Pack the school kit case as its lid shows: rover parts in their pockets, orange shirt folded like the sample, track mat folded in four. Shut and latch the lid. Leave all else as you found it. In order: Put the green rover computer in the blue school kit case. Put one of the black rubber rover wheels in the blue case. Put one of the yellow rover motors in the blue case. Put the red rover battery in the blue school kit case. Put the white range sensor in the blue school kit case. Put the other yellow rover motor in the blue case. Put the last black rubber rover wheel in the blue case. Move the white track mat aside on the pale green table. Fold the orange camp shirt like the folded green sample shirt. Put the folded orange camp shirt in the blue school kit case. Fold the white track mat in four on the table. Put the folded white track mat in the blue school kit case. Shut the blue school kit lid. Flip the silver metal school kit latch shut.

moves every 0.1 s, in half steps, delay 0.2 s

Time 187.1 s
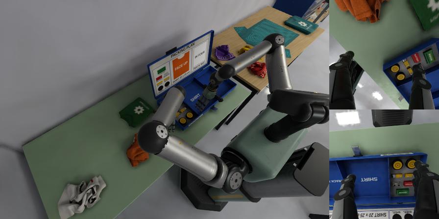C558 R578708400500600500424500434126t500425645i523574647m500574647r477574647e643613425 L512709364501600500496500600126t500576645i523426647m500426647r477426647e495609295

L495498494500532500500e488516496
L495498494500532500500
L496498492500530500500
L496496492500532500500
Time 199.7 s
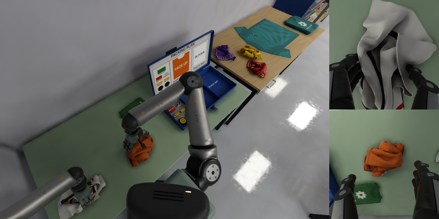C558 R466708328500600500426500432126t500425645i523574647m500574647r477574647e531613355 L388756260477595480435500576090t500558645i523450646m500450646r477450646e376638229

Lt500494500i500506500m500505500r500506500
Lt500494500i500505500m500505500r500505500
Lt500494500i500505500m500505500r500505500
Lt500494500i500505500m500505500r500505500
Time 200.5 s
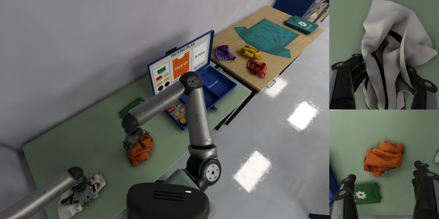C558 R466708328500600500426500432126t500425645i523574647m500574647r477574647e531613355 L388756260477595480435500576068t500547645i523463646m500462646r477461646e376638229

L499482502t500495500i500505500m500505500r500505500
L497458508t500495500i500505500m500505500r500505500
L494442511t500495500i500505500m500505500r500505500
L494438511t500495500i500505500m500505500r500505500
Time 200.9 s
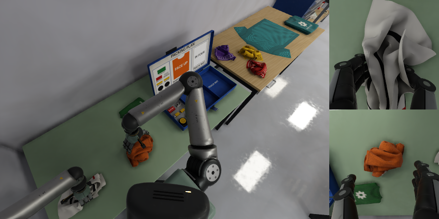C558 R466708328500600500426500432126t500425645i523574647m500574647r477574647e531613355 L387753261477595480435500576057t500542645i523468646m500468647r477466646e376635228

L496438512t500495500i500505500m500505500r500505500
L496436512t500495500i500505500m500505500r500505500
L488436519503500502500t500495500i500505500m500505500r500505500e515460494
L480434530508500509500t500495500i500505500m500505500r500505500
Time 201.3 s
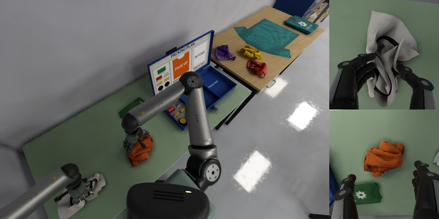C558 R466708328500600500426500432126t500425645i523574647m500574647r477574647e531613355 L386740264477595480435500576046t500537645i523474646m500473647r477472647e378627224

L475432536512502511500t500495500i500505500m500505500r500505500
L475432539512502511500t500494500i500504500m500505500r500505500e525448497
L474432538513502512500t500494500i500504500m500505500r500505500e530444497
L474432538513502512500t500494500i500504500m500505500r500505500e522460494
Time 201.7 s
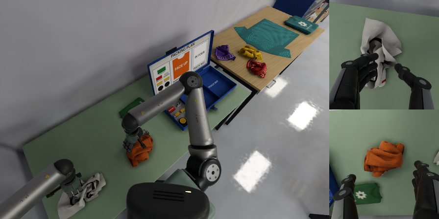C558 R466708328500600500426500432126t500425645i523574647m500574647r477574647e531613355 L381725271471595487436491576035t500531645i523480646m500479647r477478646e382617222

L474432538512502511500t500494500i500504500m500505500r500505500e516472492
L473430539512502511500t500494500i500505500m500505500r500505500e516474492
L481450528511502508500t500494500i500505500m500505500r500505500e511482496
L494478511t500494500i500505500m500505500r500505500e503494500
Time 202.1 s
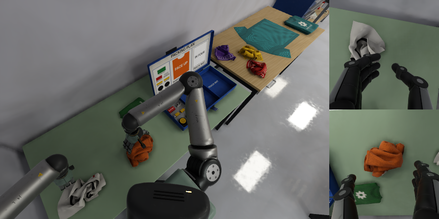C558 R466708328500600500426500432126t500425645i523574647m500574647r477574647e531613355 L374710280463593496438478576022t500525645i523485646m500485647r477484647e387609219

Lt500494500i500505500m500505500r500505500
Lt500494500i500505500m500505500r500505500
Lt500494500i500505500m500505500r500505500
Lt500494500i500505500m500504500r500505500
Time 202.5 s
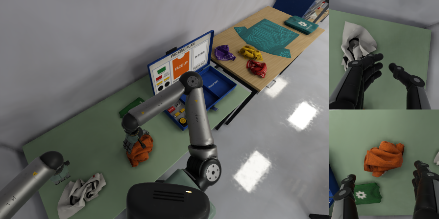C558 R466708328500600500426500432126t500425645i523574647m500574647r477574647e530613355 L373706283460592499439474575011t500519645i523490647m500490647r477489647e387608219

Lt500497500i500501500m500501500r500502500
L504504495t500502500i500492500m500492500r500493500
L507510490498500499500t500506500i500488500m500488500r500489500
L510514487497500498500t500510500i500486500m500486500r500487500
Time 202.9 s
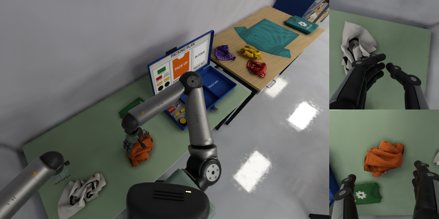C558 R466708328500600500426500432126t500425645i523574647m500574647r477574647e530613355 L373706283460592500439474575001t500513645i523494647m500494647r477494647e387608218

L510516487497500498500t500511500i500487500m500487500r500487500
L510516487497500498500t500512500i500488500m500488500r500488500
L510516487497500498500t500512500i500488500m500488500r500488500
L510516487497498498500t500512499i500488500m500488500r500488500
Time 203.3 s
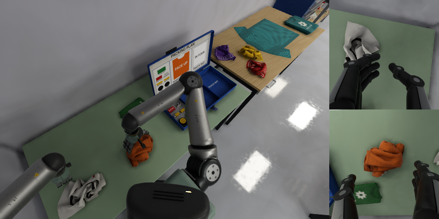C558 R466708328500600500426500432126t500425645i523574647m500574647r477574647e530613355 L374709281461592498439476576023t500521645i523480647m500480647r477481647e386609219

L510516487497498498500t500512499i500488500m500488500r500488500
L510516487497500498500t500513500i500488500m500488500r500488500
L510514487497500498500t500513500i500488500m500488500r500488500
L510514487497500498500t500513500i500488500m500488500r500488500
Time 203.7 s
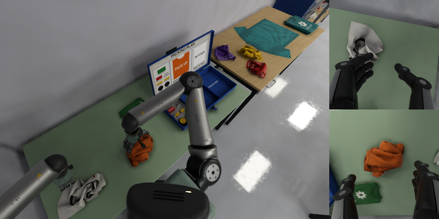C558 R466708328500600500426500432126t500425645i523574647m500574647r477574647e530613355 L376713278463593495438480576054t500536645i523464647m500464647r477464647e385611220

L510516487497500498500t500512500i500489500m500489500r500489500
L510516487497500498500t500512500i500489500m500489500r500489500
L510514487497500498500t500513500i500489500m500489500r500489500
L510516487498498496500t500512500i500488500m500488500r500488500
